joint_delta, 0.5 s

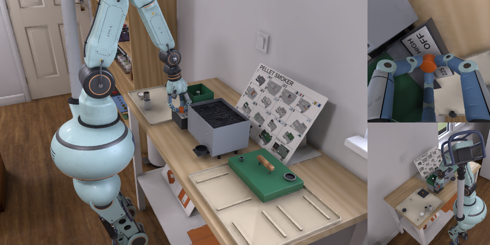R joints -1 11 142 -3 11 -116, 346 2 108, 19 -1 -98, -48 87 -10, 22, tips 0 -20 146, 17 10 146, -16 9 146. Torso joints 321. Base. Camera -185 -1200 786, 36 79 -50, 91 -41 -1

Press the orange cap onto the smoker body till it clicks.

R502508502499491499485t500520489i478484485m522485485 B500500500
